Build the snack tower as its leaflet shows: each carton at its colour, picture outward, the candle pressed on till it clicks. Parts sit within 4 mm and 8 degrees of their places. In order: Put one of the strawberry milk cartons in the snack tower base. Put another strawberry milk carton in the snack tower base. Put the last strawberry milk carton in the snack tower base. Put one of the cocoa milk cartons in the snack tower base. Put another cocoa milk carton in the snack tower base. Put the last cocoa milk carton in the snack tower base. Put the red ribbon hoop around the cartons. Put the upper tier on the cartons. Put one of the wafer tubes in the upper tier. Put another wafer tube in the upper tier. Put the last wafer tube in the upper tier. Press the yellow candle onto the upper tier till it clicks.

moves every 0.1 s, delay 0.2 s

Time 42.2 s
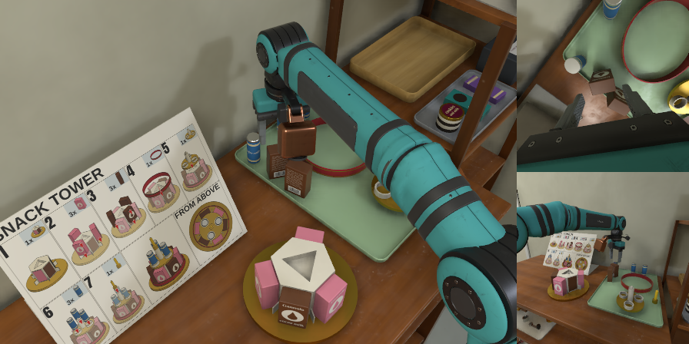C548 R510699451500600500597500523069

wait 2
R500510499
R500522499
R500530499
R500530499
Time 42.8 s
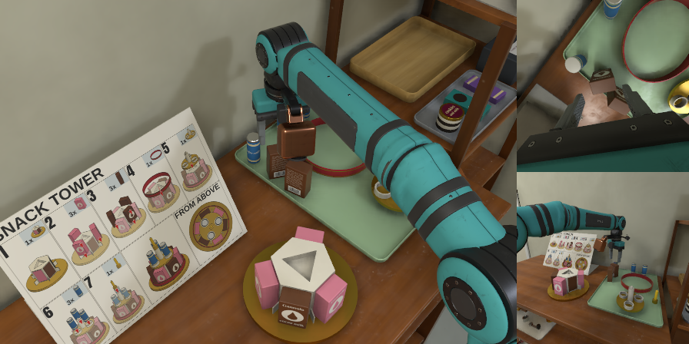C548 R510701450500600500597500523069

R500522499
R500514499
hold
hold
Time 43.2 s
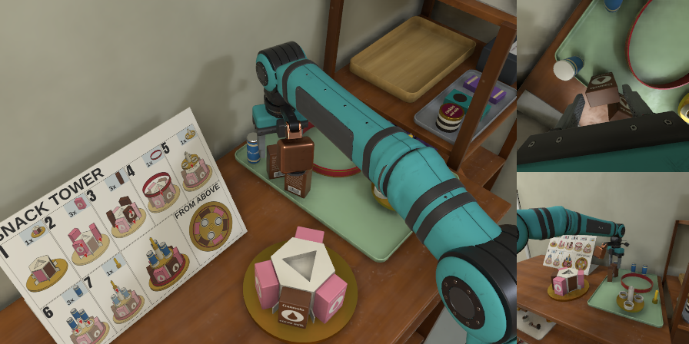C548 R510711451500600500597500523069

hold
R500498498500500500480
hold
hold
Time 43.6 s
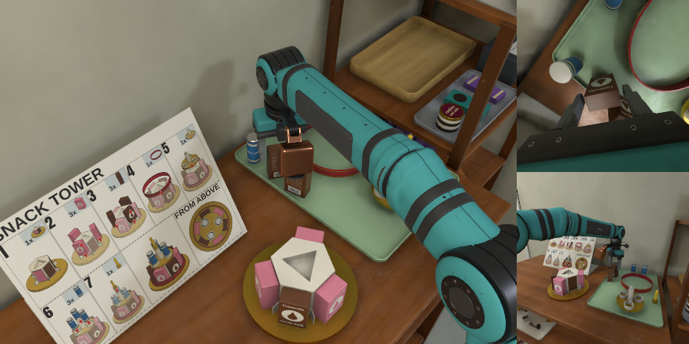C548 R510712451500600500597500523053

hold
hold
R500499499500500500494
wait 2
R500487499
R500474499
R500456499
R500445498
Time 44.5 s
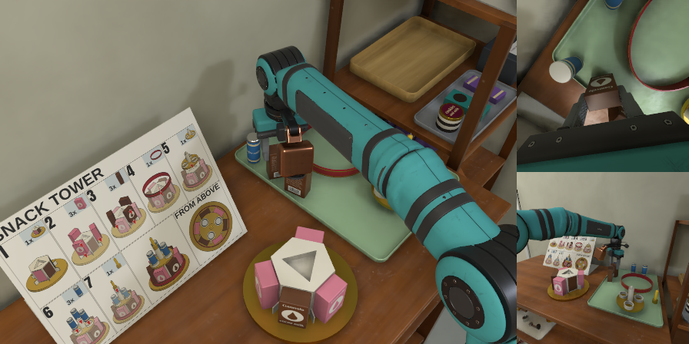C548 R510710451500600500597500523053

R501440496500502500500
R503441489500506500500
R511454469500519500500
R519468447501532500500
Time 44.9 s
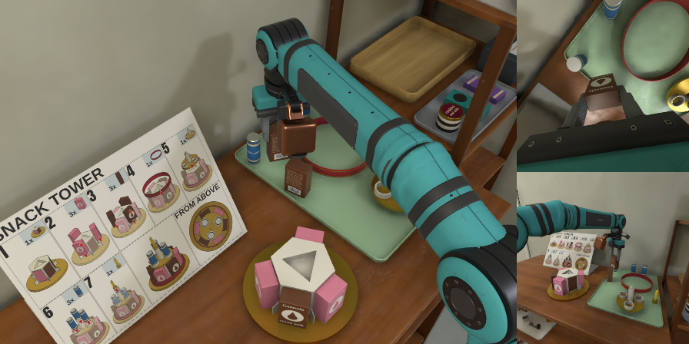C548 R511691450500600500598500522053

R525481430501541500500
R526488425500544500500
R526495425499545500500
R526498426499545500500
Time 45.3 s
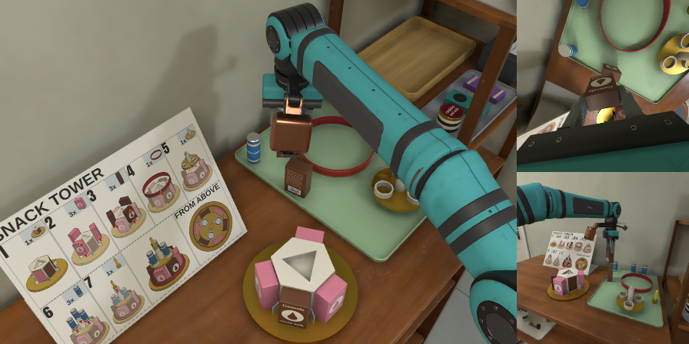C548 R519680428500600501597501476053

R527498425499545500500
R527498425500545500500
R526500428500543500500
R523503434500540500500
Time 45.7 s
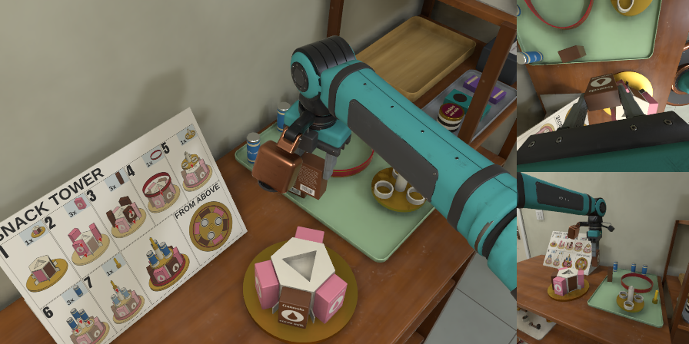C548 R527680405500600500573500432053

R518505448499532500500
R513506462499523500500
R508506478500513500500
R504505489500506500500
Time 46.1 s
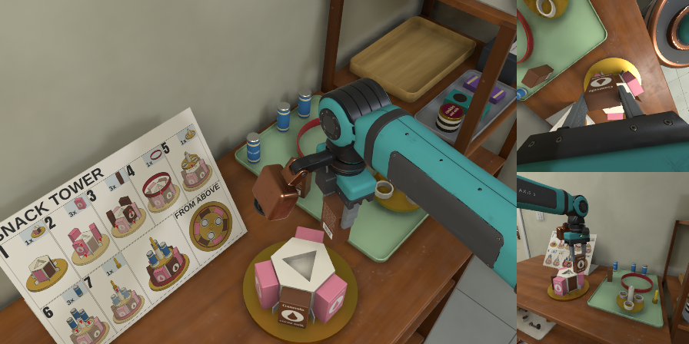C548 R535682383500600500535500406053

R502502496500502500500
hold
hold
hold
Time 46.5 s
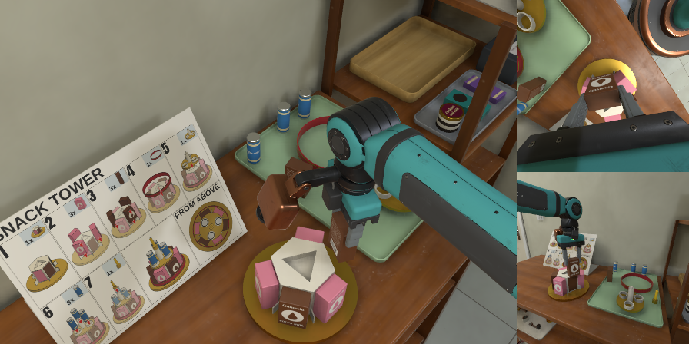C548 R536684379500600500526500404053

hold
hold
R501499499
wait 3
R500508500
R500519500
R499534499
R499541499
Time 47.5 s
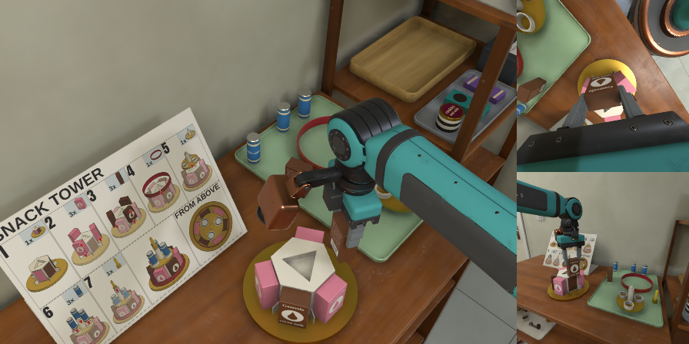C548 R536687379500600500527500404053

R499542498
R499538498
R498530498
R498523499
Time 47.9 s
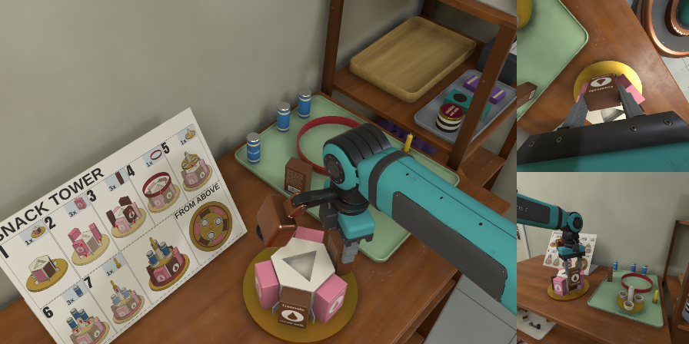C548 R536700379500600500526500404053

R498515499
R499508499
R500503499
R501501499500500500510
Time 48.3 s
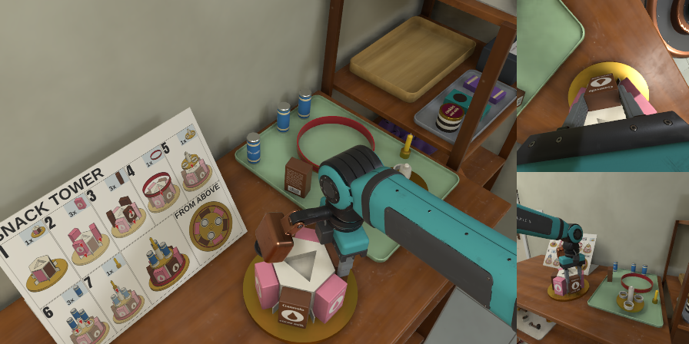C548 R535709379500600500526500404053

R501500499500500500508
hold
hold
hold
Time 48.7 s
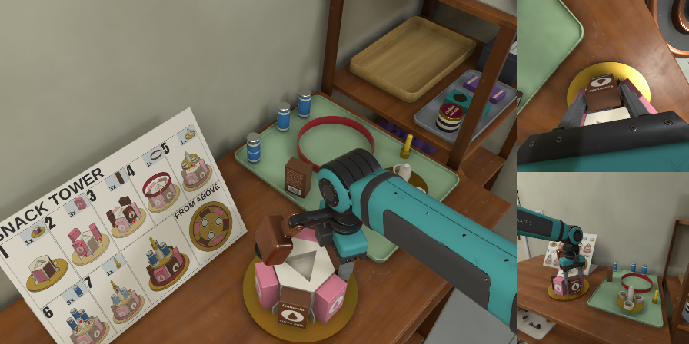C548 R535710379500600500526500404061

hold
R500488499
R500476499
R500460499
R500452502500504500508
R497455515500519500500
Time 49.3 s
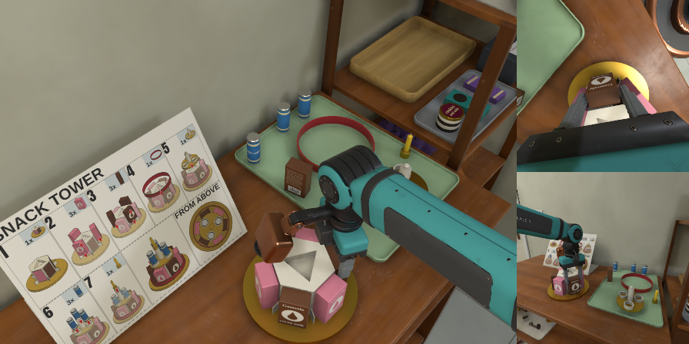C548 R535703379500600500527500404061

R493465530500536500500
R490480542500548500500
R489489546500552500500
R490495545500554500500
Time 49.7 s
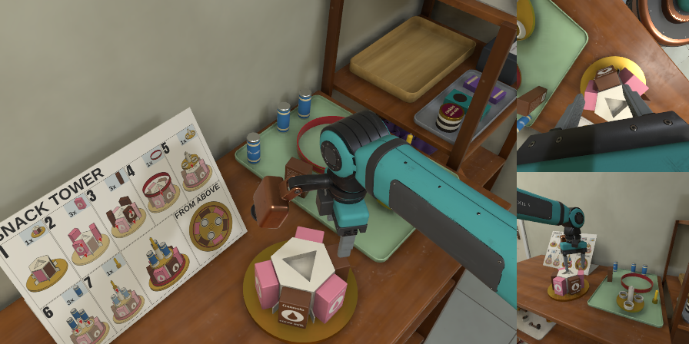C548 R533690387500600500491500400069

R490498545501554500500
R490499545501554499500
R489499546501553499500
R489499546500553500500
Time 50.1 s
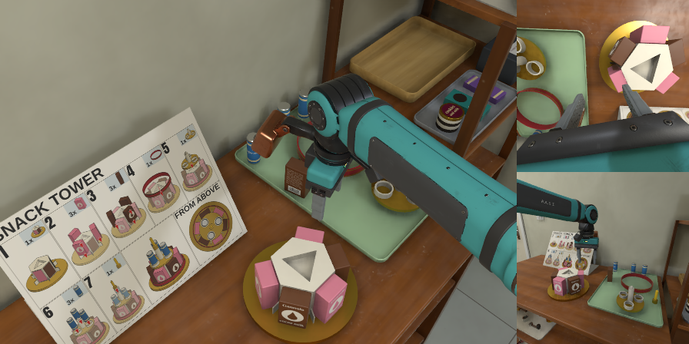C548 R529689404500600500430500428069

R489500545501553500500
R489501545501553500500
R489503545501553499500
R490509543500551499500
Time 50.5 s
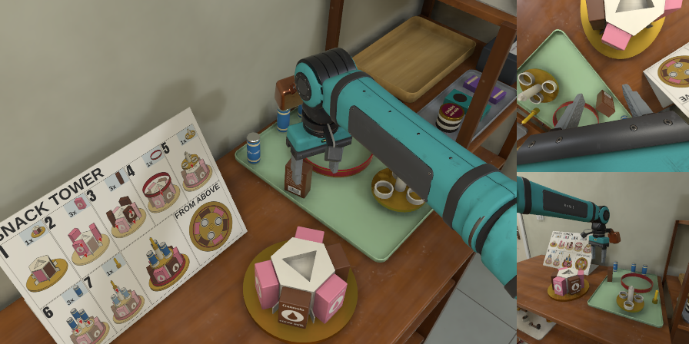C548 R525689421499600500401499487069

R491515538500546500500
R493520528500534500500
R495520517501521500500
R498516507
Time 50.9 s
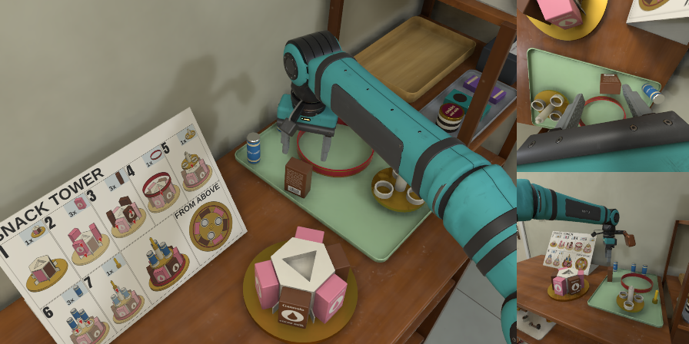C548 R521694436499600499410500544069

R499510502501503500500
R500504499500501500500
hold
hold
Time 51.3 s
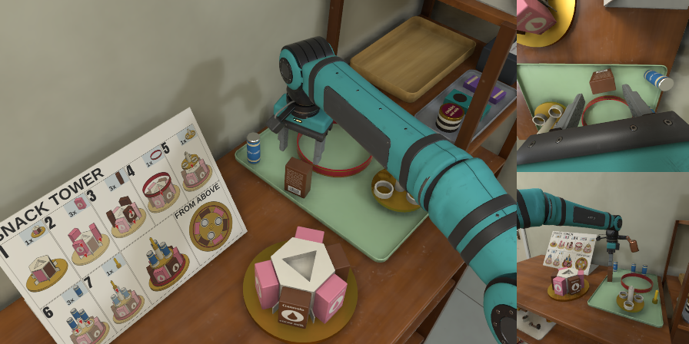C548 R521699438499600500414500551069

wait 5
R499510499
R499521499
R499530499
R500529498
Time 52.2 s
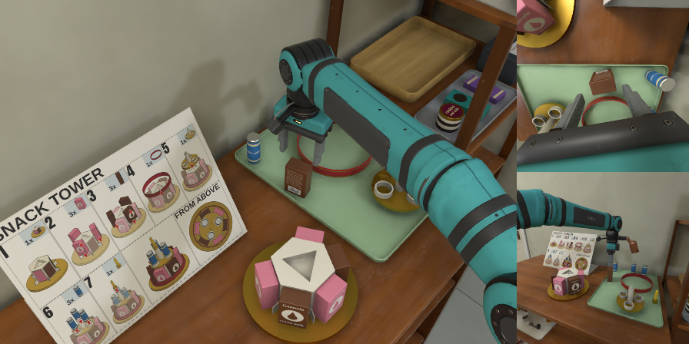C548 R521702438500600500414500552069

R500522498
R500514498
hold
R500501499
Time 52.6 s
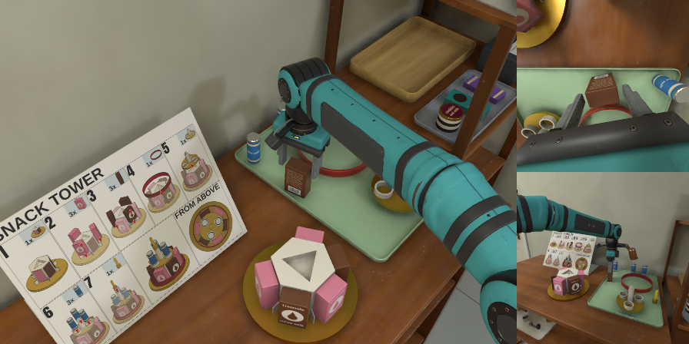C548 R520711438500600500414500552069

hold
R500499499501500500480
hold
hold
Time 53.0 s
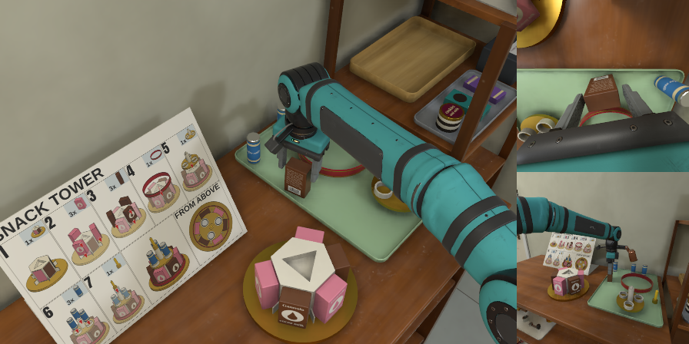C548 R520712438500600500414499552056

hold
hold
R500498499500500500494
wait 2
R501488498
R500475498
R499456495500497500500
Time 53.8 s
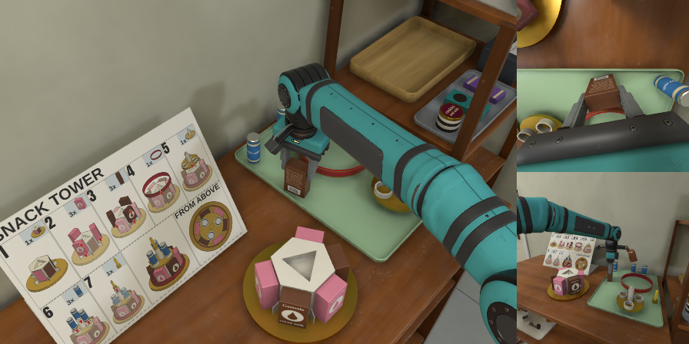C548 R520711438500600500414499552053

R497443490500493500500
R494438477500484500500
R489440464500474500500
R484453449500462500500
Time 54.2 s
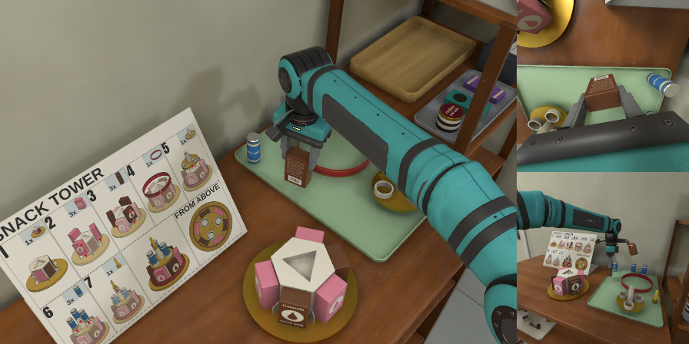C548 R520694434500600500410499544053

R481468438500454500500
R480483431500449500500
R480492430500448500500
R480499433499450500500
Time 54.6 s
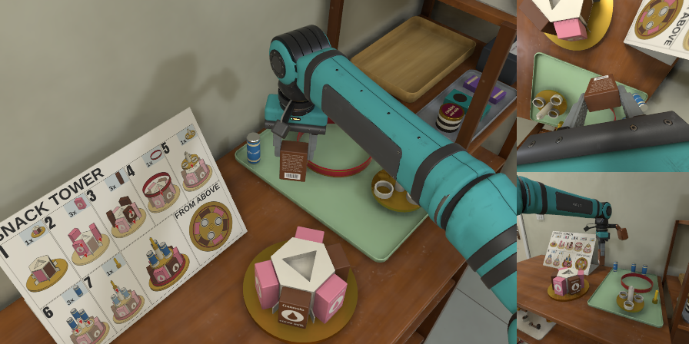C548 R514681417500600500400500501053

R482503439499455500500
R486506452499465501500
R490507465499475501500
R495507480500486501500
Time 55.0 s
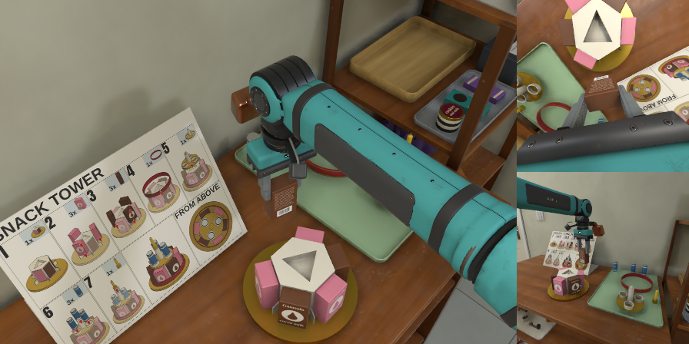C548 R507681394501600501418501443053

R497506490500493500500
hold
hold
hold
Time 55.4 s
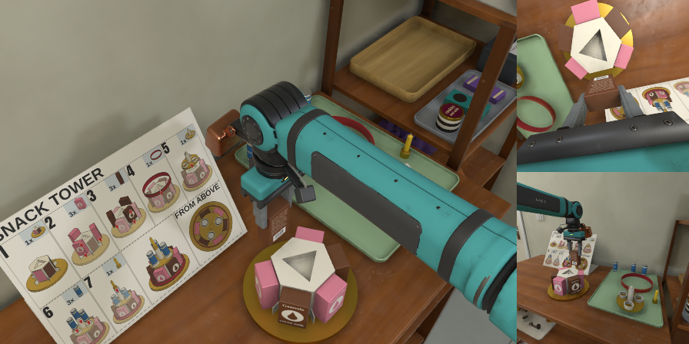C548 R505684387500600500429500429053

hold
hold
R501499499
R502499500
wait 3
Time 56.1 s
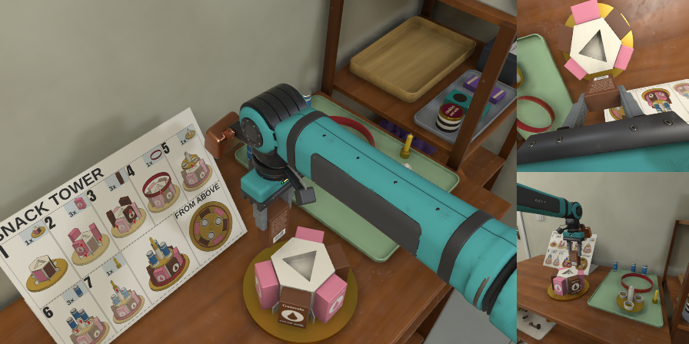C548 R505684387500600500429500429053

R501508499
R501519498
R501533498
R501541498
R502542498
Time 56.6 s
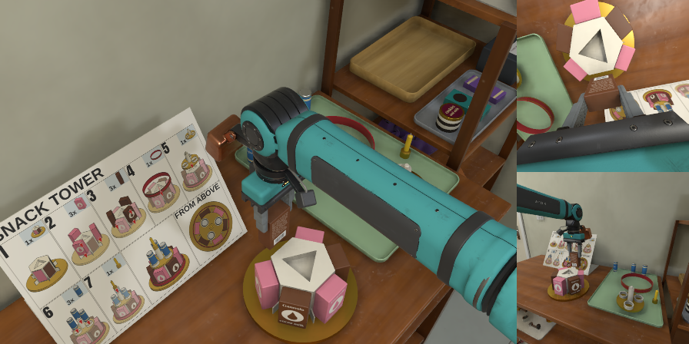C548 R506691387500600500429500429053

R503538498
R503530497
R502524497
R502515498
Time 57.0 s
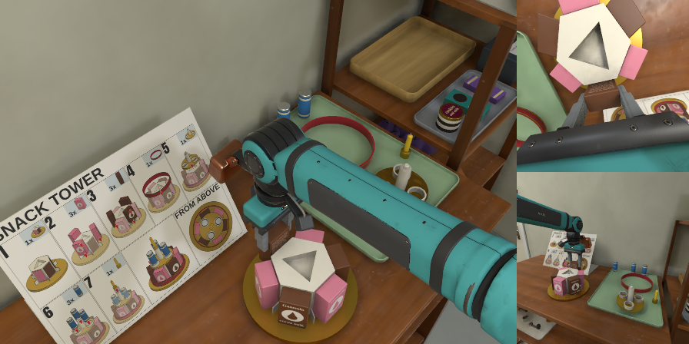C548 R506704387500600500429500429053

R501509499
hold
R500501499500500500510
R501500499500500500508
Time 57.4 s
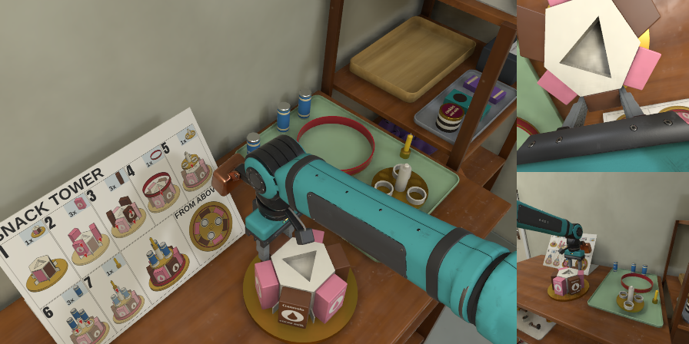C548 R506710386500600500429500429053

hold
hold
hold
hold
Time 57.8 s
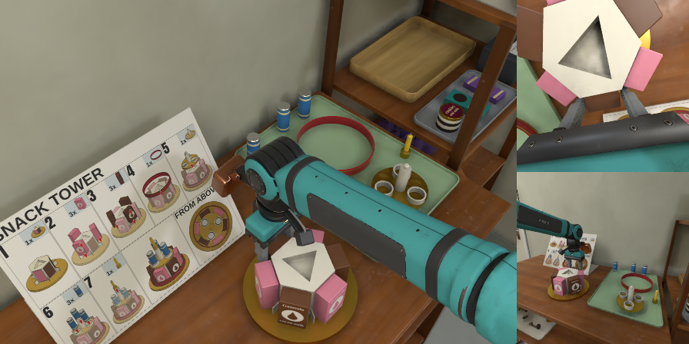C548 R507710386500600500429500429061

R500487500
R500474500
R501457501500499501500
R504449506500498501460
R514454525500495500460
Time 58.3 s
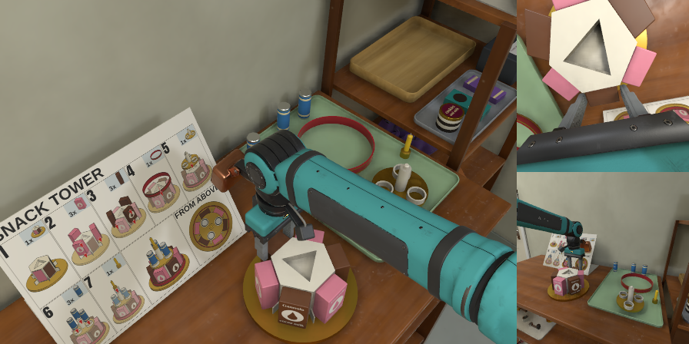C548 R506703386500600500430500429061

R524467547500491500466
R532483564500488500500
R535492570500487500500
R537496571500486500500
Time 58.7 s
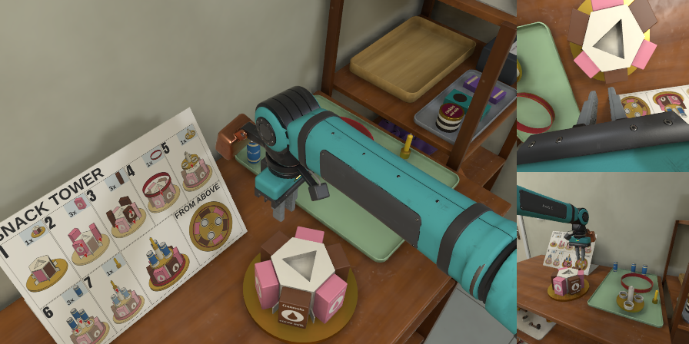C548 R515689403499600500438500421016

R537498570500486499500
R536502570500486499500
R535507569501487500500
R532517564501487500500
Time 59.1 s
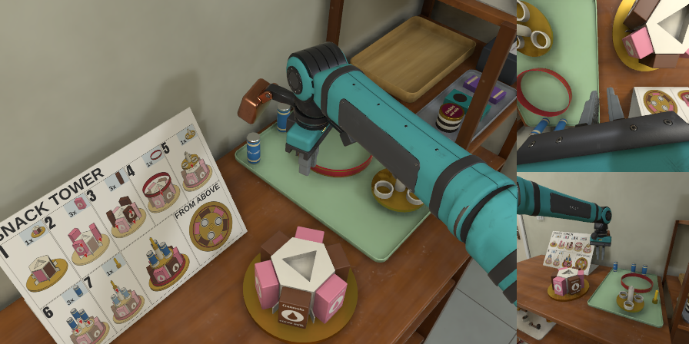C548 R526689426500600500451499413016

R529526555501489500500
R520530538500492499500
R511529521
R504520507
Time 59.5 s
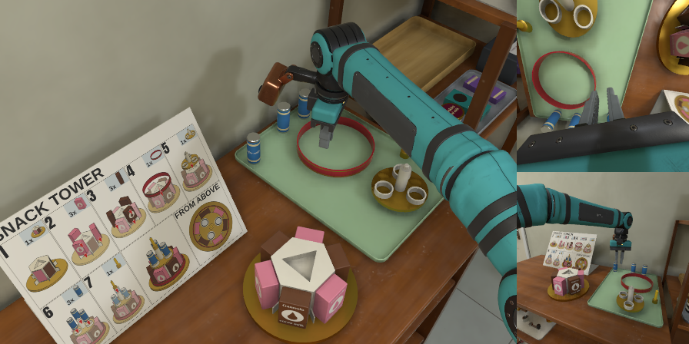C548 R537699448500600499464499407016

R501512501
R500505499501500500500
hold
hold
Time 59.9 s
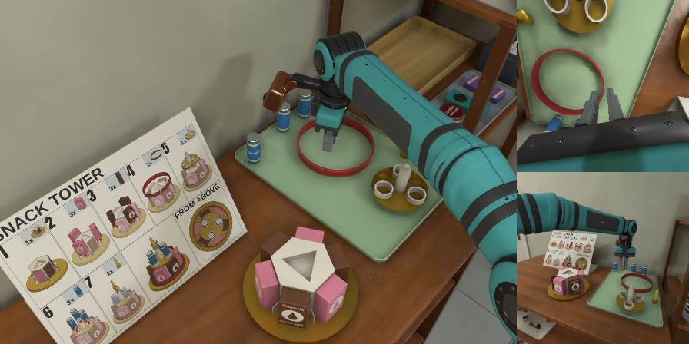C548 R538704449500600500465500406016

R500498499
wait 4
R499499498
hold
hold
hold
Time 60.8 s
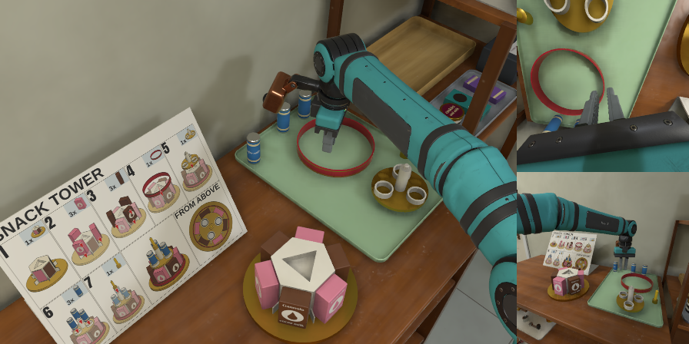C548 R537704449500600500465500406016

R500509499
R500520499
R500533498
R500538498
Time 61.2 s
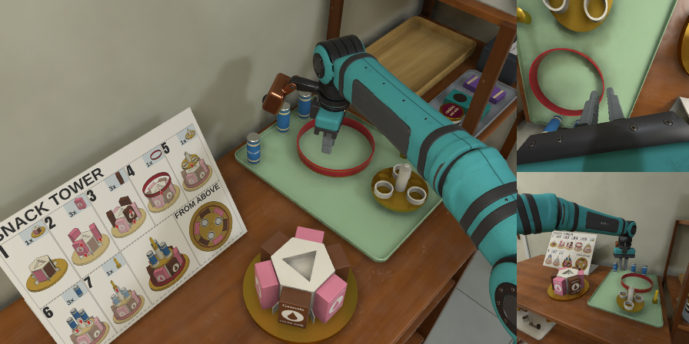C548 R537708449500600500465500406016

R501537498
R501530499
R500519499
R500511499
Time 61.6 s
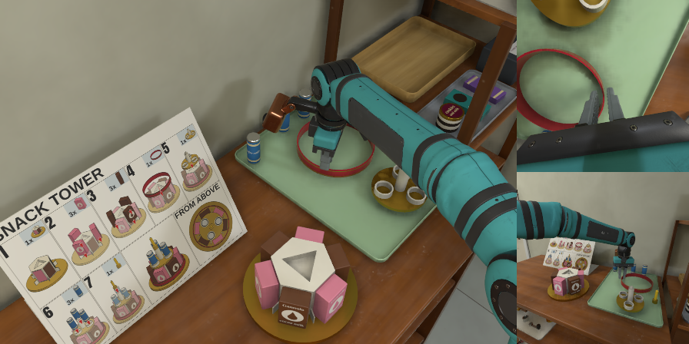C548 R538721449500600500465500406016

hold
R500501499
hold
R500499498500500500484
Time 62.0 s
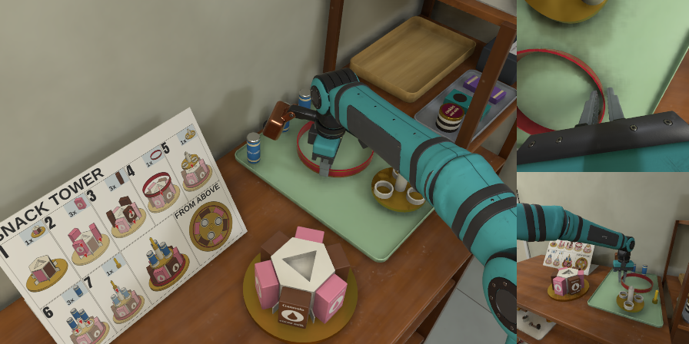C548 R538724449500600500465500406016

hold
hold
hold
hold
hold
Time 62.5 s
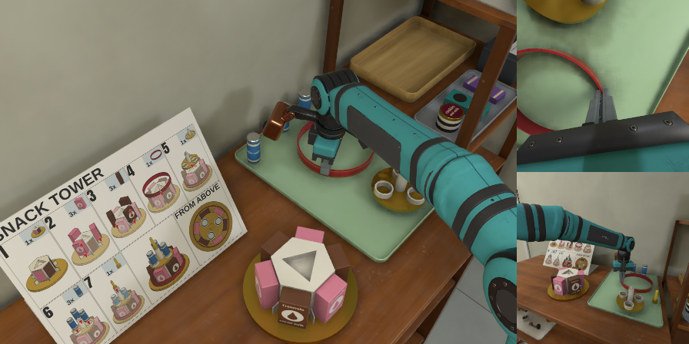C548 R538724449500600500465500406002

R500488499
R499476499
R497457495500502500500
R494445490501506500500
R488439478501513500500
R480443466500520500500
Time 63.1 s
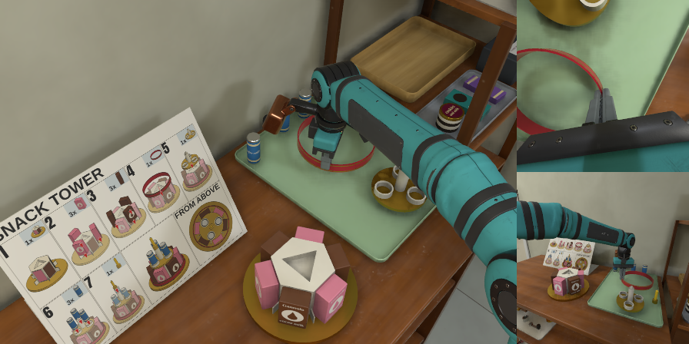C548 R537712448500600500462500407002

R472455453500528500500
R467467444500533500500
R464481438500536500500
R462489436500538500500
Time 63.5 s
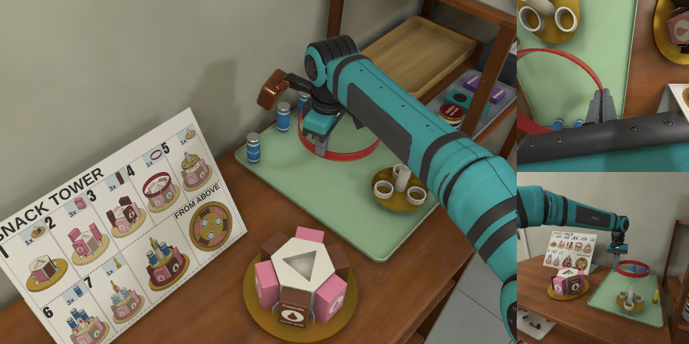C548 R529696436500600500440500420002

R462496435499539500500
R462498435500539500500
R462499435500539500500
R462499436500539500500
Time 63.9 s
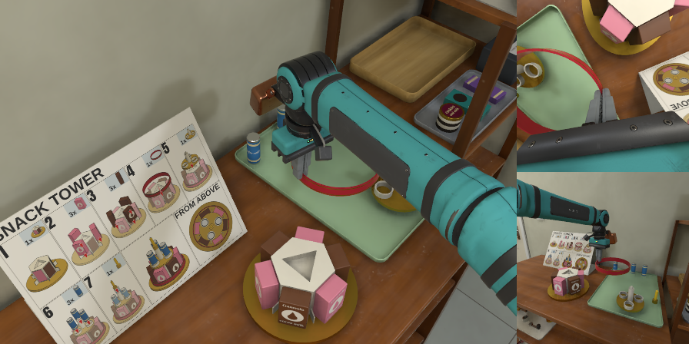C548 R514692410500600500407500463002

R464501440499537500500
R468503445499533500500
R475506458499525500500
R483506470500518500500
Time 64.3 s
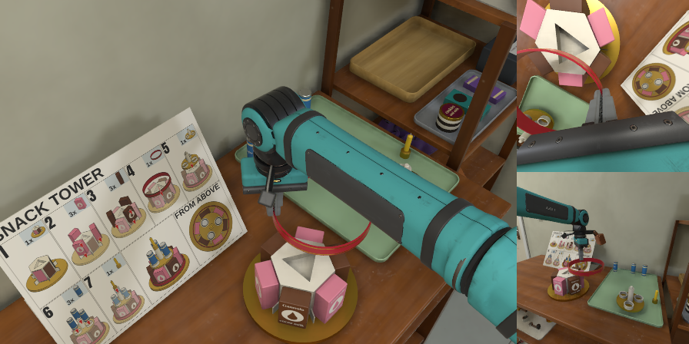C548 R502693391500600500400500504002

R491506483500510500500
R496505491500505500500
hold
R500500499
